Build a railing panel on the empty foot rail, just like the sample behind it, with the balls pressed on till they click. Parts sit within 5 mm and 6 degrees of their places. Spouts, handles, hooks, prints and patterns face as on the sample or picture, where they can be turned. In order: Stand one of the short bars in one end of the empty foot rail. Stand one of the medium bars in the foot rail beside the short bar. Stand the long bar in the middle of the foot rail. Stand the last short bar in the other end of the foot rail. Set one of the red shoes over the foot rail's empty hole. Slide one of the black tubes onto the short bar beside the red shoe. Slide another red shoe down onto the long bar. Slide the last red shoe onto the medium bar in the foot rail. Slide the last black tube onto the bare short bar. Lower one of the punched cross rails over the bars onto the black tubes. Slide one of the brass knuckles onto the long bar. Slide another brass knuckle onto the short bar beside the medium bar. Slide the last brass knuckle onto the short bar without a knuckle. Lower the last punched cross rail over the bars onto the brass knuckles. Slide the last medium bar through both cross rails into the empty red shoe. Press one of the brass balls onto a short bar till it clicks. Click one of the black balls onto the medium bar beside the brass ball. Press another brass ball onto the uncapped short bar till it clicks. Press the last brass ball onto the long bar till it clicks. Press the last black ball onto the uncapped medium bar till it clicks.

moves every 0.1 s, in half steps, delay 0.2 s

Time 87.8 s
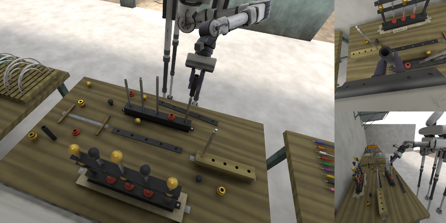C552 R533614367478570432405499530021e616574464

R500512500
R500506500
hold
hold
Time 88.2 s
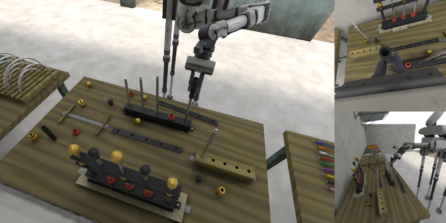C552 R533617367478570432405499530021e616576464

hold
R500510500
R500526500e501504497
R500552500
R501574502
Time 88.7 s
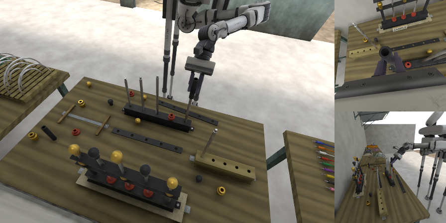C552 R533620367478570432405499530021e616576464

R501592502
R501600502
R500602500e507564485
R500602500e501564484
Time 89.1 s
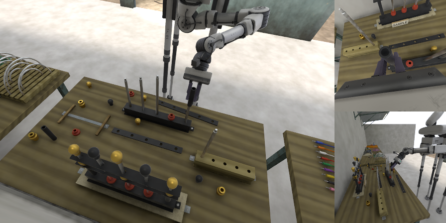C552 R534635366478570432405499530021e618587461

R501594502
R501582502
R501558502
R499536503
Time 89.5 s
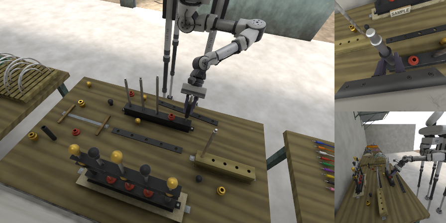C552 R534656366478570432405499530021e619601459

R499516503
hold
hold
R500502500
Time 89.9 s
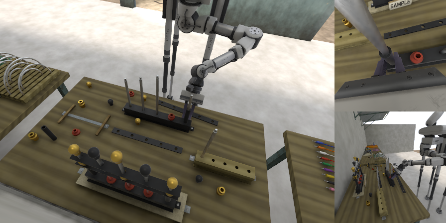C552 R534663366478570432405500530021e619605458

R500504500
hold
hold
hold
R502502499500500500521
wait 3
R500502500
hold
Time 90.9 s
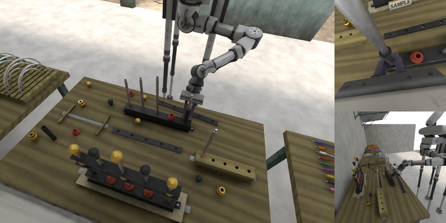C552 R534663366478569431405500530036e619605459

hold
hold
R503494512
R508490526500500500513e509484520
R512484543
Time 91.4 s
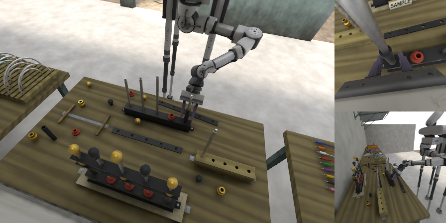C552 R534663366478569431405500530042e619605459

R509482552
R489488551500494500500
R463498545500488500500
R429506541498484501500e472544442
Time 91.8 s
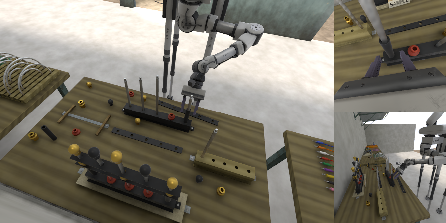C552 R535660377479569431404500528055e622603466

R410510542498480501500e449550409
R402512545498480501500e431548392
R402512548499484498500
R402514552499488498500
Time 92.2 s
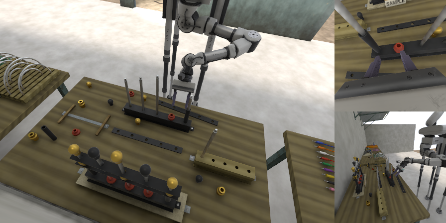C552 R521661385487569429402499517055e613613450

R406514557
R409514562e397516413
R410512567500502500500e387470410
R412510570500506500500e380438413
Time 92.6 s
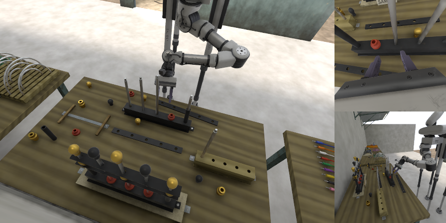C552 R501664396492568427401500510055e593621430

R413508572502508499500e365428423
R416506575502512499500e359432439
R414502576502514499500
R417500577503516501500
